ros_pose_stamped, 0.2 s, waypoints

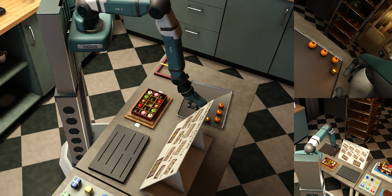R 574 -236 70, 4 7 -100, 84 -55 0, 19, tips 17 23 106, 17 70 108, 6 43 74. Base. Camera 228 -1265 1231, 6 70 -71, 100 -6 2
pose: {position: {x: 0.5741, y: -0.2361, z: 0.0701}, orientation: {x: -0.878, y: -0.476, z: -0.036, w: 0.022}}
gripper: {position: 0.0189}
thumb: {thumb_x: 0.0172, thumb_y: 0.0229, thumb_z: 0.1064}
index: {index_x: 0.0170, index_y: 0.0700, index_z: 0.1076}
middle: {middle_x: 0.0064, middle_y: 0.0435, middle_z: 0.0738}
base: {forward: 0.0000, left: 0.0000, turn_left: 0.000}

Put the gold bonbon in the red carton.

pose: {position: {x: 0.6218, y: -0.2465, z: 0.0654}, orientation: {x: -0.877, y: -0.477, z: -0.041, w: 0.020}}
gripper: {position: 0.0193}
thumb: {thumb_x: 0.0175, thumb_y: 0.0230, thumb_z: 0.1070}
middle: {middle_x: 0.0065, middle_y: 0.0438, middle_z: 0.0731}
base: {forward: 0.0002, left: 0.0000, turn_left: 0.000}
